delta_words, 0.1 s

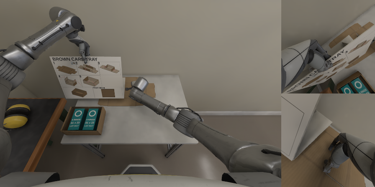R -59 724 571, -13 99 -5, -18 2 98, 25, tips 15 22 123, 17 79 124, 6 47 80, -11 43 71. L -331 431 588, 3 86 -50, -8 -50 -86, 0, tips 17 -38 134, 25 -53 135, 6 -52 134, -12 -49 130. Base. Head 0 52. Camera 732, 0 79 61, 100 0 0

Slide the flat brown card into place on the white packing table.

R right 14 down 8 near 3 tipnear 1 open 5t500501500i498512503m500500499r500500499 L right 2 away 4 cw 1 tipright 1t497470487i495516492m500504498r501503498 B500500500
